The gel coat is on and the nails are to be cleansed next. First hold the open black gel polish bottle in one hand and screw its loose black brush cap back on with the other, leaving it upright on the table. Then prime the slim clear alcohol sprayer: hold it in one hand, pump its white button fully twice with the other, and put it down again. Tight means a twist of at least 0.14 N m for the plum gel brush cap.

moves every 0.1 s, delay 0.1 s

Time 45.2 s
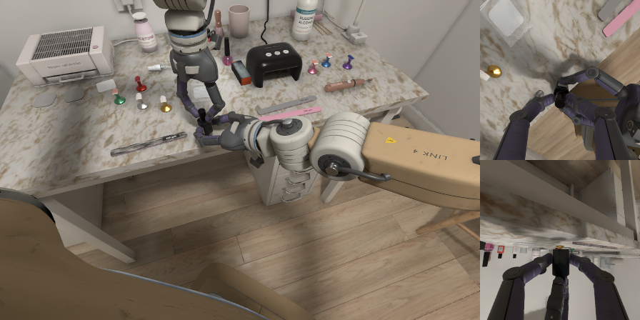C555 R485596335431543558436500423020t500483645i500519646e576547263 L483587336500600499590500456015t500517646i500486647e434501319

Lt500480492i500523488
Lt500472486i500533479
Li500534479
Lt500474486i500535478
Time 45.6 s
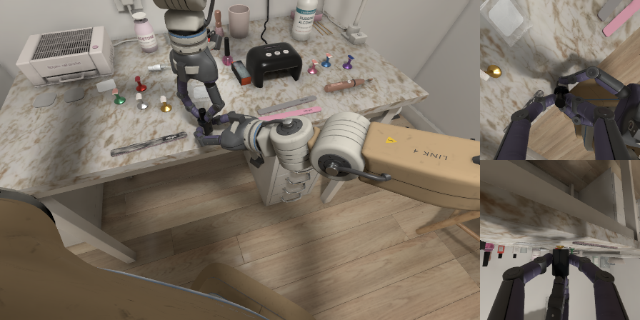C555 R485596335431543558436500423020t500483645i500519646e577547263 L483587336500600499590500456009t500514645i500488646e434501319

hold
Lt500479490i500530483
Lt500485493i500522489
Lt500488496i500516493
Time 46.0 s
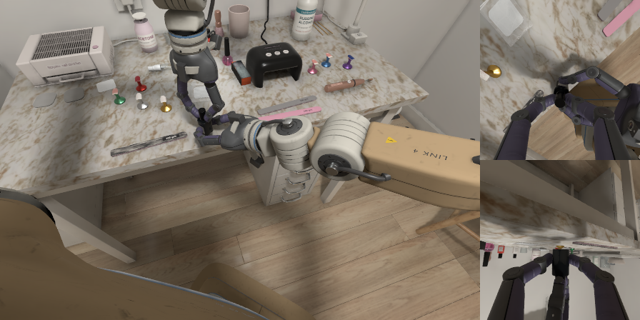C555 R485596335431543558436500423020t500483645i500519646e576547263 L483587336500600499590500456009t500514645i500488646e434501319

hold
Lt500493497i500510496
Lt500498499i500502499
Lt500501499i500499500
